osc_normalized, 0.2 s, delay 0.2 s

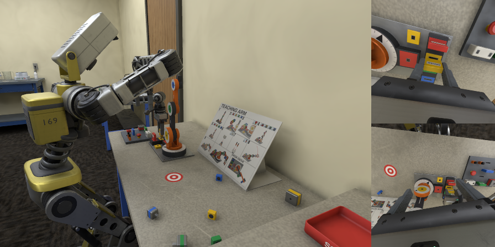R 353 -22 1014, 0 0 -100, 0 100 0, 110. L 502 51 820, 0 0 -100, 32 95 0, 41. Base. Camera -201 -947 1242, 64 71 -29, 74 -67 -1

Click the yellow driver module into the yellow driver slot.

[0.000, 0.000, 0.000, 0.000, 0.000, 0.000, -1.00, 0.000, 0.000, -0.026, 0.000, 0.000, 0.000, 0.44, 0.000, 0.000, 0.000]
